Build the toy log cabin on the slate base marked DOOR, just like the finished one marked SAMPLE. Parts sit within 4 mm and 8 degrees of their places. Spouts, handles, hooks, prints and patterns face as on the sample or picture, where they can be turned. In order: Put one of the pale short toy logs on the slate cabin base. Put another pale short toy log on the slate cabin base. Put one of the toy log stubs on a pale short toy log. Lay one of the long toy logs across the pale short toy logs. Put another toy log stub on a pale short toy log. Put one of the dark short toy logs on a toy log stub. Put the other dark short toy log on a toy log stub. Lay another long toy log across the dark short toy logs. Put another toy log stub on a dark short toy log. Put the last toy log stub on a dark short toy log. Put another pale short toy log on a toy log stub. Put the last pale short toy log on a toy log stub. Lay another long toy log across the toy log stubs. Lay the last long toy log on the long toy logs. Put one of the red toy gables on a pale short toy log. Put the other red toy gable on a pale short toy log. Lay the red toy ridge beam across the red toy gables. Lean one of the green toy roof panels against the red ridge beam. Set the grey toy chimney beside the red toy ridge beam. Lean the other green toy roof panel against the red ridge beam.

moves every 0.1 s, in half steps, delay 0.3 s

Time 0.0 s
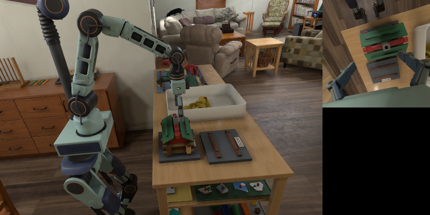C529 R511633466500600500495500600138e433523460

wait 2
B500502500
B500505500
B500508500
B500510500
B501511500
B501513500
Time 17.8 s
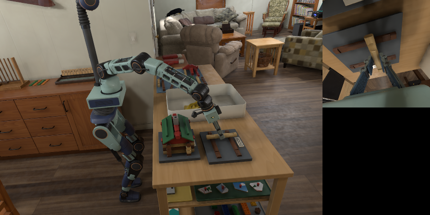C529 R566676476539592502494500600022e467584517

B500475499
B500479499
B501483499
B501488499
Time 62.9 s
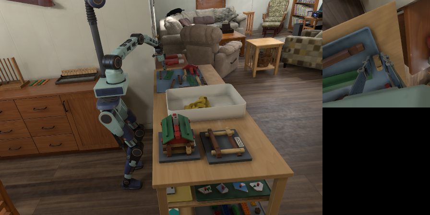C529 R489684784518596520506479598032e439585696

hold
hold
hold
hold
hold
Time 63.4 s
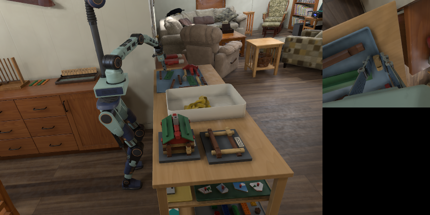C529 R489685784518596520506479598027e439586697

hold
hold
R503480492500502500500
R506460477501504501500
R515448452500508503500
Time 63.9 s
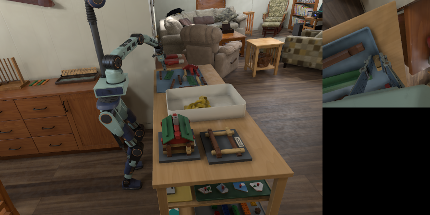C529 R489685784518596520506479598022e439586697

R524450424498514504500
R533460402498518504500
R539470388497520503500
R542478382496522504500
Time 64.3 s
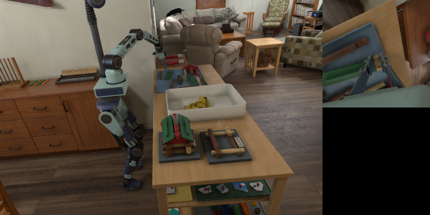C529 R491676776518596519510479597022e440576693

R542480382496522504500
R542482382497520503500
R542482382497520503500
R542482382497520503500
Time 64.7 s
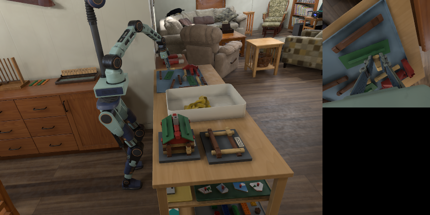C529 R500670752519597515526480594022e442559682

R541482381497520503500
R542482379497522503500
R542480379499522501500
R542482382499520501500
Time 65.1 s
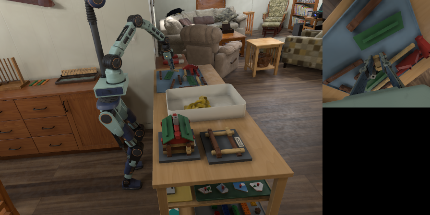C529 R510666726519598512540482590022e445548670

R542482382499520501500
R542482382497522503500
R542480382496522501500
R541480381497520500500
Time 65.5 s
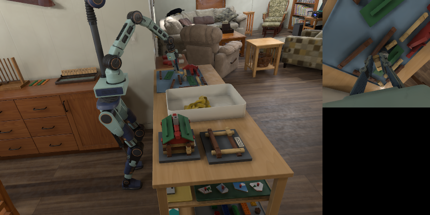C529 R519662700519598508554483582022e447541658

R541482381499520499500
R542482382499520499500
R541482381499520501500
R542482382499520501500
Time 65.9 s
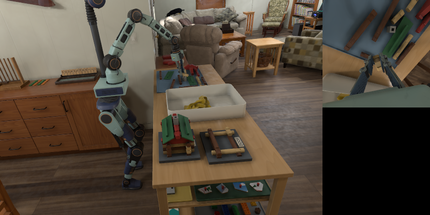C529 R529658674520598504567484573022e449537648

R543482381497522500500
R541482381497522497500
R541482381497520497500
R541488381499520499500
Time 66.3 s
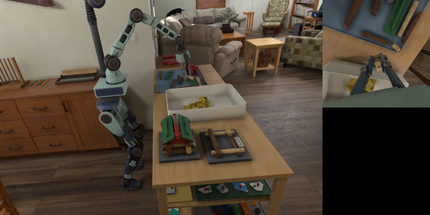C529 R538654648520598500577485562022e452536639

R543494381499522499500
R543498381499522499500
R542498379497520497500
R541498381497520497500
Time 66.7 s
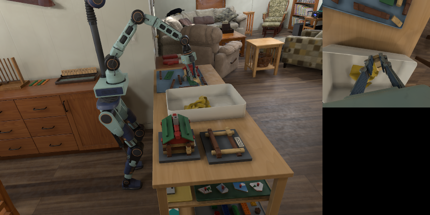C529 R548651622520598496586484549022e457538630

R542498379499520496500
R541500381499520496500
R542500379499520496500
R542502382499520496500
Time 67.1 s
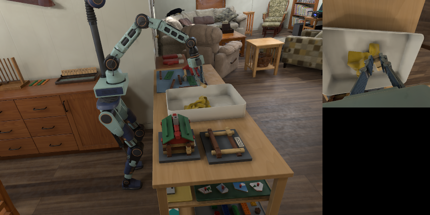C529 R557650596520598492592484535022e465544622

R542502382499520496500
R539504385499520496500
R536504396499518496500
R531506414497514494500
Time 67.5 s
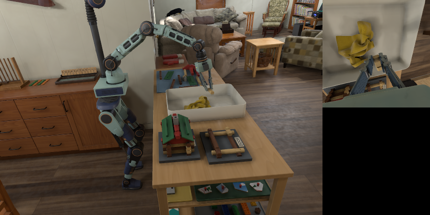C529 R567650570520597489596482520022e473555610

R525506434497512497500
R516504456497508497500
R512502475
R506498489
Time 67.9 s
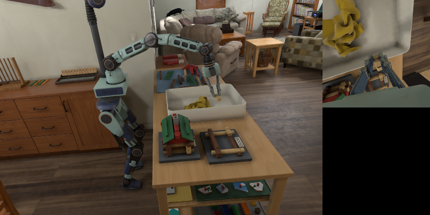C529 R575652549521597485598480508022e480571597

hold
R500500500
hold
hold
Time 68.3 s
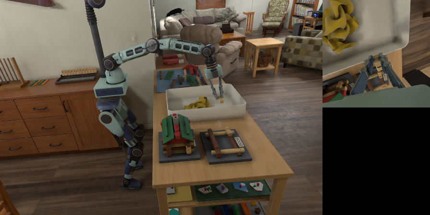C529 R577652544521596484598479506022e482579592

B500498500
B500494500
B500490500
B500487500
B500484500
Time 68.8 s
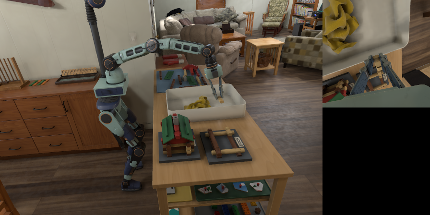C529 R577652544521596484598479506022e482579592

B500480500
B500476499
B500474499
B500471500
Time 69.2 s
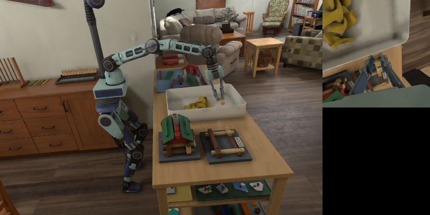C529 R577652537521596484598479506022e482579586

B500468500
B500467499
B500465499
B500463500
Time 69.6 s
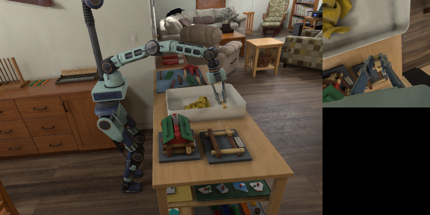C529 R577652525521596484598479506022e483579575

B500462500
B500462499
B500462499
B500462500
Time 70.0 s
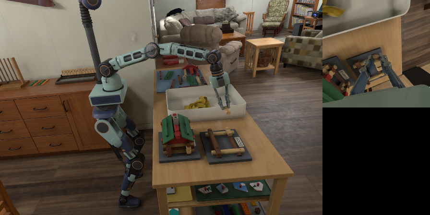C529 R578652509521596484598479505022e483579559

B500463500
B500463499
B500464499
B500466500
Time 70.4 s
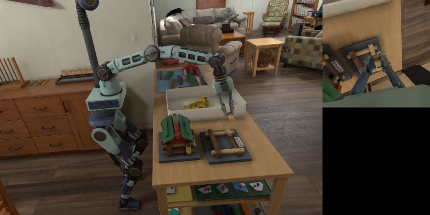C529 R579652492521596484598479505022e484579542

B501468500
B501471499
B500474499
B499477500
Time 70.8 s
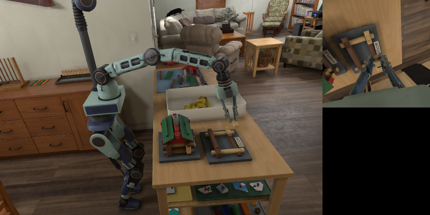C529 R579652476521596484598479505022e485579527

B500480500
B500483500
B500486500
B500490500
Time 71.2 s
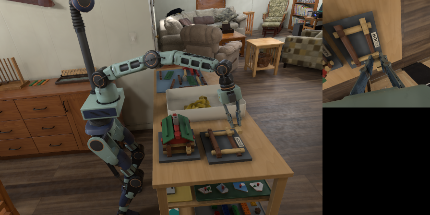C529 R580652465521596484598479505022e485579515

B500494500
hold
hold
hold
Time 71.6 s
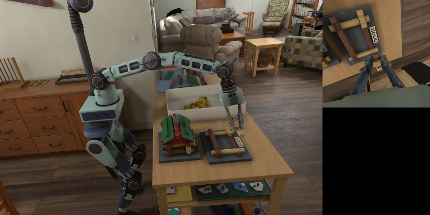C529 R580652459521596484598479505022e486579508

R501524501
R501548501
R500564503
R500566503
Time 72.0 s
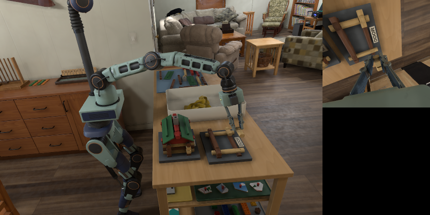C529 R580652459521596484598479505022e486579508

R501568504
R501566504
R500548503
R500530500
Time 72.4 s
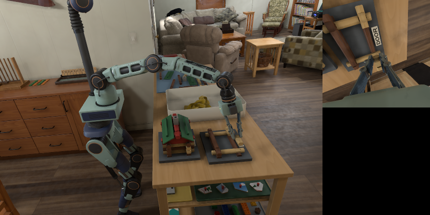C529 R580666460521596484598479505022e487583508

R500520500
R500518500
R500514500
R500510500
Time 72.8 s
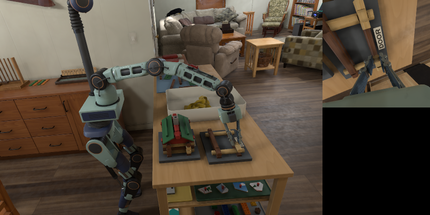C529 R580676460521596484598479505022e488587509

R500506500
hold
hold
R500502500500500500510
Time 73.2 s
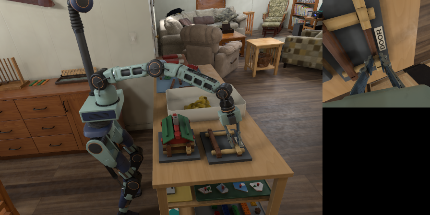C529 R580679460521596484598479505022e489589508

hold
hold
hold
R498488504
R493468510
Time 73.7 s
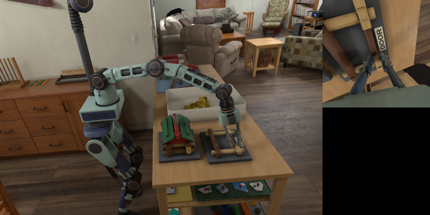C529 R580679460521596484598479505032e489589509

R487454532500494500500
R482452562500484503500
R480460592500478506494
R478470610498476507500
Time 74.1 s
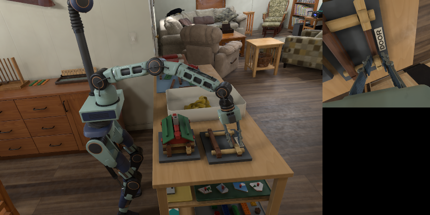C529 R580676461522596484598479505033e488585510

R476478620497476506500
R476480625498474504500
R476480623500474506500
R478480621500474506500
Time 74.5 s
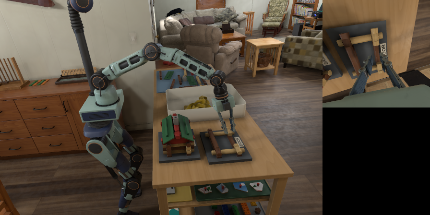C529 R575667479521597486596482520027e484568521

R479480623500474506500
R478480624500474506500
R476480623500474506500
R478482624498474504500
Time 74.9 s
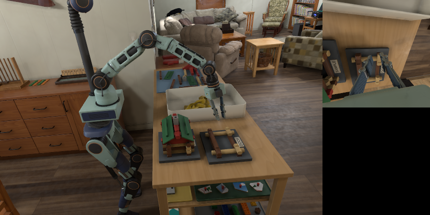C529 R569663506521597489591484539027e479556534

R479488623498474504500
R478494624500474503500
R478498624500474503500
R476498625500474503500
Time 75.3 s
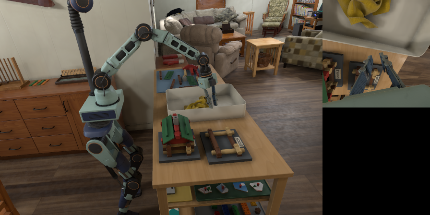C529 R564658534520598492582488556027e473549546

R476498625500474503500
R476498623500474503500
R478500627500474503500
R478500624500474503500
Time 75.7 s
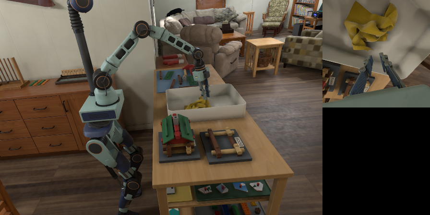C529 R558658561520598495569490571027e468547556

R478500624500472503500
R478500624500472500500
R476500625500474500500
R478502624500474500500
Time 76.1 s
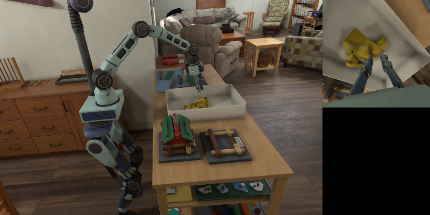C529 R553657588518598498554491584027e466548565

R478512621500474500500
R476528620500474500500
R478542618500472500500
R479550614500472500500
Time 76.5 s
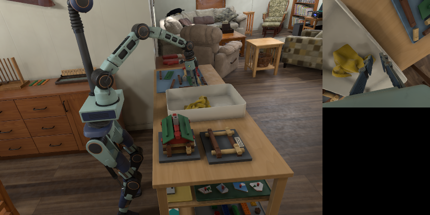C529 R547657615518598501536492593027e464553575

R481554610501474499500
R482552603501476499500
R484546590501478499500
R490542568501482499500
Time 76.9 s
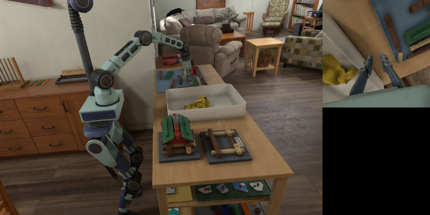C529 R542665641517599504516493599027e466566587

R493532545501488499500
R498524527501492499500
R498514516
hold
